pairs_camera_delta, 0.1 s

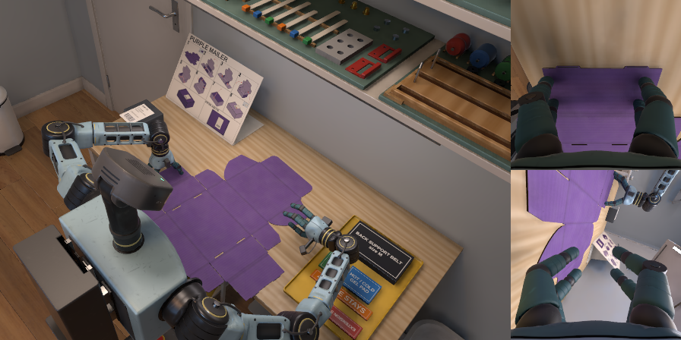R 122 149 1441, -67 -38 64, -31 -63 -71, 45, tips 19 -30 131, 19 30 131, -19 30 131, -19 -30 131. L -340 25 1635, -8 67 73, 76 -44 49, 112, tips 19 67 131, 19 -66 131, -19 -66 131, -19 67 131. Base. Camera 2031, 8 -68 -73

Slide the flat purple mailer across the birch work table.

R: position x=-1 y=+5 z=+7 rotation rx=-0.1 ry=+0.1 rz=+0.0 thumb thumb_x=+0 thumb_y=+0 thumb_z=+0 index index_x=+0 index_y=+0 index_z=+0 middle middle_x=+0 middle_y=+0 middle_z=+0 ring ring_x=+0 ring_y=+0 ring_z=+0 | L: position x=-35 y=+24 z=-16 rotation rx=-0.2 ry=-2.4 rz=-2.6 thumb thumb_x=+0 thumb_y=-4 thumb_z=+2 index index_x=+0 index_y=+0 index_z=+0 middle middle_x=+0 middle_y=+0 middle_z=+0 ring ring_x=+0 ring_y=-5 ring_z=+1 | base forward=+0 left=+0 turn_left=+0.0
